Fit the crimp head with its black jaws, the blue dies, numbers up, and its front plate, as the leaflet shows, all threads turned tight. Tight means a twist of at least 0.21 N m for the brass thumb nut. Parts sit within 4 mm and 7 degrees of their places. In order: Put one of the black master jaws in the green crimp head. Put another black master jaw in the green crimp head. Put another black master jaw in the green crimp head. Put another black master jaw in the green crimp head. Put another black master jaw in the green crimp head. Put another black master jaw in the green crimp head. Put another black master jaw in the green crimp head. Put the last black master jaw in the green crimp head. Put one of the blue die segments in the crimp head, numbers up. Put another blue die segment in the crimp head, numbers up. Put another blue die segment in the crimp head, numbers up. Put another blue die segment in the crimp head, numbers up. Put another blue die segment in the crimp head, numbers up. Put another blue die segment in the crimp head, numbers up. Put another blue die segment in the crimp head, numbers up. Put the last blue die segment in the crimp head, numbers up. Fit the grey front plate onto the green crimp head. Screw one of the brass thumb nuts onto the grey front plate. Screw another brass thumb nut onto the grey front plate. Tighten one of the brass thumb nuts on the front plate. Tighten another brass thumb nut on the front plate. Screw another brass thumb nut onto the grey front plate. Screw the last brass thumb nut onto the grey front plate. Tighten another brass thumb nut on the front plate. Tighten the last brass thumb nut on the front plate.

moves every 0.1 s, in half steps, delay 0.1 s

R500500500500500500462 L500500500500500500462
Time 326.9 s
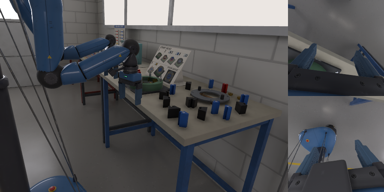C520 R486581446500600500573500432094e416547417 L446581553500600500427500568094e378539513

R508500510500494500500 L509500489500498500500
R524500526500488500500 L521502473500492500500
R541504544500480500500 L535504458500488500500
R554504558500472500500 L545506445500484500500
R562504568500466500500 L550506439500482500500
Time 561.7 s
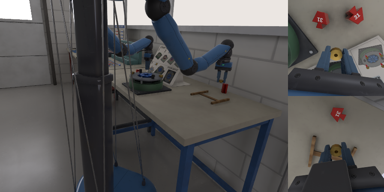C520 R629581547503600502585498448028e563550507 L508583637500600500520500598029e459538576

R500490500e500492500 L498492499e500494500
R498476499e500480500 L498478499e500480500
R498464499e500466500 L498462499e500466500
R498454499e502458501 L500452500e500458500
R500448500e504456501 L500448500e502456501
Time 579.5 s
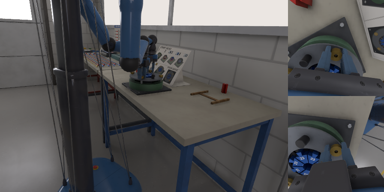C520 R498580548500600500415500447029e484541472 L513580599500600500593500463027e441529565

R498500499500608500510 L501498498500606500511
R498500499500566500500 L501498498500566500500
R498500499500522500500
L501498498498504499500
hold
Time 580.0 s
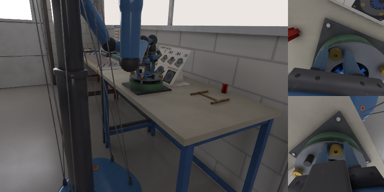C520 R498580548500600500400500497039e484541472 L514580599500600500562500422038e442529565

hold
R500498500500450500500 L498500499500450500500
R500498500500402500500 L498500499502400501500
R500500500500386500500 L500500500502386501500
R500500500500386500500 L500500500500386500500
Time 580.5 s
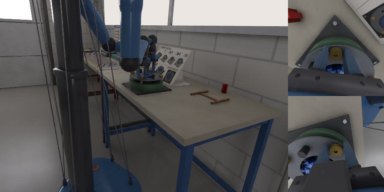C520 R498580548500600500426500432039e484541472 L513580599500600500598500481038e441529565

R500500500500386500500 L500500500500384500500
R500500500499384502500 L500500500500384500500
R500500500499384502500 L500500500500386500500
R500498500500386500500 L498500499500386500500
R500498500500386500500 L498500499500386500500
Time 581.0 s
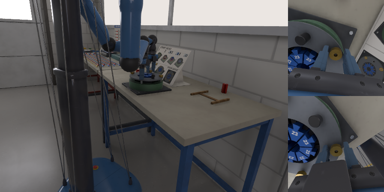C520 R498580549500600500517500401039e484541472 L513580599500600500569500572038e441529565

R501500498500386500500 L500498500500386500500
R501500498500384500500 L500498500500384500500
R500500500500384500500 L500500500500386500500
R499500502500386500500 L500500500500386500500
R498498499500386500500 L500500500500384500500
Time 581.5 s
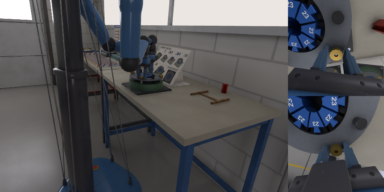C520 R498580548500600500596500471039e484541472 L513580599500600500467500594038e441529565

R498498499500384500500 L500500500500384500500
R500500500500384500500 L501498498500386500500
R500500500500386500500 L501498498500386500500
R500500500500386500500 L500500500500386500500
R500500500500386500500 L500500500500386500500
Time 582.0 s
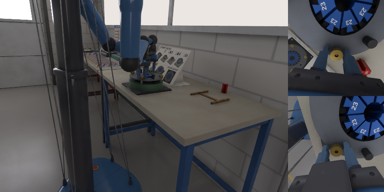C520 R498580548500600500569500573039e484541472 L513580599499600500401499512038e442529565

R500500500500386500500 L500500500500384500500
R500498500500386500500 L498500499500384500500
R500498500500384500500 L498498499500386500500
R500500500500384500500 L500498500500386500500
R501500498500386500500 L500500500500384500500
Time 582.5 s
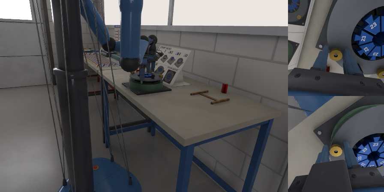C520 R498580549500600500466500594039e484541473 L513580599500600500445499417038e442529565

R500500500500386500500 L500500500500384500500
R498500499500394500480 L500500500502394501480
R498500499502434501500 L500500500502436501500
L500500500500478500500
R500498500500496500500
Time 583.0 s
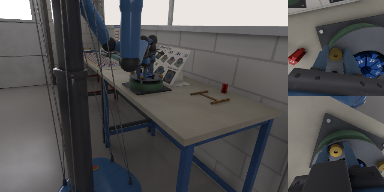C520 R498580548500600500412500547030e483541472 L513580599500600500515500401037e442529565

hold
hold
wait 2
R500498500500550500500 L499498497500550500500
R500498500500600500500 L499498497500598500500
R500498500500614500500 L498498499500614500500
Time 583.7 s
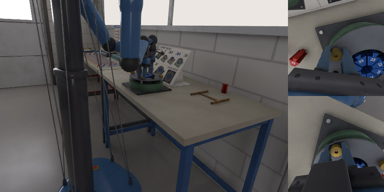C520 R498580548500600500434500575029e483541472 L513580599500600500479500402029e442529565

R500498500500616500500 L500498500500616500500
R500498500500616500500 L500498500498614499500
R500498500500614500500 L500498500498614499500
R500498500500614500500 L500498500500616500500
R500498500500616500500 L500498500500616500500
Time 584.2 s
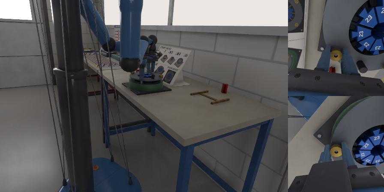C520 R498580548500600500528500596029e483541472 L513580599500600500406500465029e441529565

R500498500500616500500 L500498500500614500500
R500498500500614500500 L502498501500614500500
R501498498500614500500 L502498501500616500500
R499498497500616500500 L502498501498616499500
R499498497500616500500 L502498501500614500500
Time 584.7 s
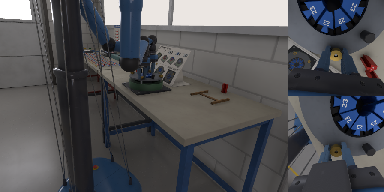C520 R498581549500600500598500518029e484541472 L513580599500600500427500568029e441529565

R499498497500614500500 L502498501501614498500
R498498499500614500500 L502498501501616498500
R498498499500616500500 L503498499501616498500
R498498499500616500500 L503498499498616499500
R498498499500614500500 L503498499498616499500
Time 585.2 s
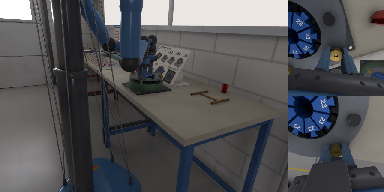C520 R498581549500600500560500420029e484541472 L513581599500600500528500596028e441529565

R498498499500614500500 L503498499499616497500
R498498499500616500500 L503498499499614497500
R498498499500616500500 L503498499500614500500
R498498499500614500500 L503498499500616500500
R498498499500614500500 L501498498498616499500
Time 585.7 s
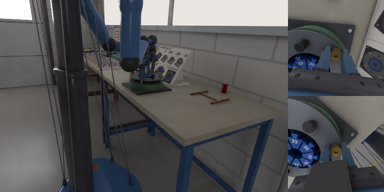C520 R498581548500600500455500411029e484541472 L513581599499600500598501518028e442529565

R497498501500616500500 L501498498498614499500
R497498501500616500500 L501498498500614500500
R497498501500606500510 L501498498501608498510
R497498501500566500509 L501498498498568499500
hold
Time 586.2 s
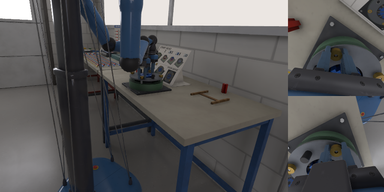C520 R498581548500600500400500492029e484541472 L513581599500600500566500425028e442529565

L501498498500502500500
hold
R500500500500500500500
hold
hold
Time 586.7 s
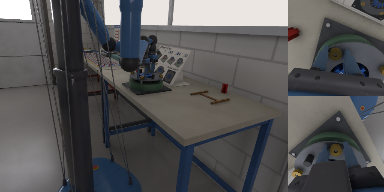C520 R498581549500600500400500497038e484541472 L513580599500600500563500422038e442529565

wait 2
R498500499500450500500 L500500500500452500500
R498500499500402500500 L500500500500402500500
R500500500500386500500 L498500499500386500500
R500498500500386500500 L498498499500386500500
R500498500500386500500 L500498500500386500500
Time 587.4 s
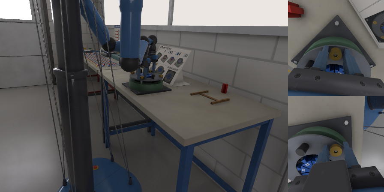C520 R498581548500600500426500432038e484541472 L513581599500600500598500481038e441529565

R500500500500386500500 L500500500502386501500
R500500500500384500500 L500500500502384501500
R501500498500384500500 L500500500500384500500
R500500500500386500500 L500500500500386500500
R500498500500386500500 L500500500500386500500
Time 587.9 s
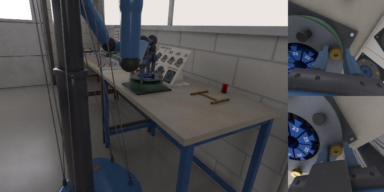C520 R498581548500600500528500404038e484541472 L513581599500600500561500579038e441529565

R500498500500386500500 L500498500500386500500
R500500500500386500500 L498498499500386500500
R500500500500386500500 L500500500500386500500
R500500500500384500500 L500500500500384500500
R500500500500384500500 L500498500500384500500
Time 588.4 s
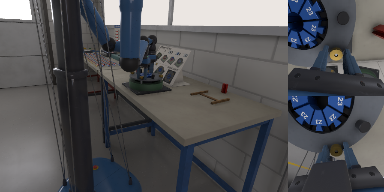C520 R498581548500600500598500481038e483541472 L513581599500600500457500590038e442529565

R500500500500386500500 L500500500500386500500
R498498499500386500500 L500500500500386500500
R498498499500384500500 L500500500500384500500
R500500500500384500500 L500498500500384500500
R500500500500386500500 L498498499500386500500
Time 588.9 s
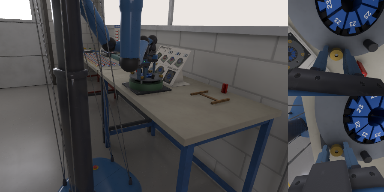C520 R498581548500600500560500580038e484541472 L513581599499600500400499501038e442529565

R500500500500386500500 L500500500500386500500
R500500500501386498500 L500500500500386500500
R500498500501384498500 L500500500500384500500
R500498500500384500500 L501500498500384500500
R500500500500386500500 L501500498502386501500
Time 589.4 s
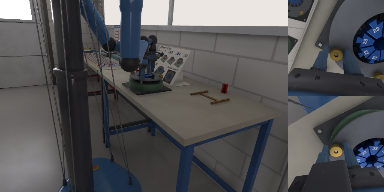C520 R498580549500600500456500590038e484541472 L513581599500600499455499411038e442529565

R501500498500394500480 L500498500502394501480
R499500497500434500500 L498498499500434500500
R498500499500478500500 L498500499500478500500
hold
hold
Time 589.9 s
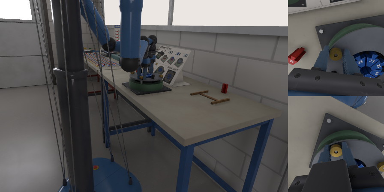C520 R498581548500600500411500547027e484541472 L513580599500600500515500401029e442529565

hold
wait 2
R499498502500550500500 L501500498500550500500
R499500502500600500500 L501500498500598500500
R499500502500614500500 L501500498498614499500
R500500500500616500500 L500500500498616499500
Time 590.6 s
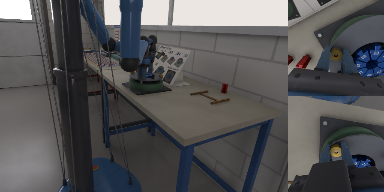C520 R498581548500600500443500582027e484541472 L513580599500600500469500405029e442529565

R500500500500616500500 L500500500498616499500
R500500500500614500500 L500500500498616499500
R500500500500614500500 L500500500500614500500
R500500500500616500500 L500500500500614500500
R501500498500616500500 L500500500500616500500
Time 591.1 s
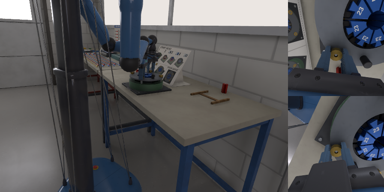C520 R498581549500600500548500588027e484541472 L513581599500600500401500486029e441529565

R501500498500614500500 L500500500500616500500
R501500498500614500500 L502500501500614500500
R501500498500614500500 L502500501500614500500
R499500497500616500500 L502500501500616500500
R499500497500616500500 L502500501500616500500
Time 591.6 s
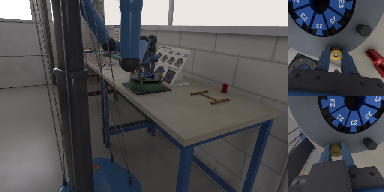C520 R498581549500600500599500485027e484541472 L513581599500600500453500588029e441529565

R499500497500614500500 L503500499500614500500
R499500497500614500500 L503500499498614499500
R498500499500616500500 L503500499498616499500
R496500499500616500500 L503500499500616500500
R496500499500614500500 L503500499500614500500
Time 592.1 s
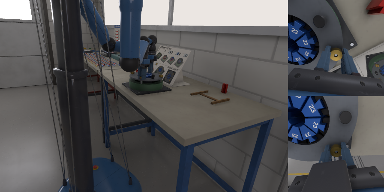C520 R498581549500600500541500409027e483541472 L513581599500600500549500587029e441529565

R496500499500614500500 L503500499498614499500
R496500499499614502500 L503500499498616499500
R496500499499614502500 L503500499498616499500
R497500501500616500500 L501500498498616499500
R497500501499614502500 L501500498498614499500
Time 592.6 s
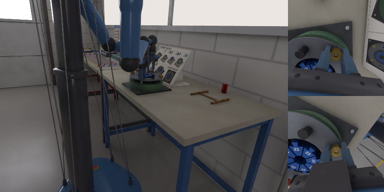C520 R498581548500600500437500423027e483541472 L513581599500600500600500495029e441529565

R497500501499614502500 L501500498500614500500
R497500501500608500511 L501500498500608500510
R497500501500566500500 L501500498498566499509
L501500498498522499500
hold
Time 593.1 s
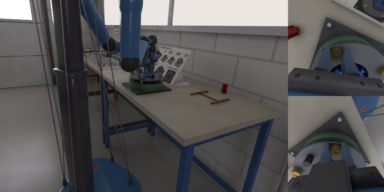C520 R498581548500600500400500496027e483541472 L513581599500600500563500422029e442529565

hold
R500498500500500500500 L500500500500500500500
R500498500
hold
R500500500
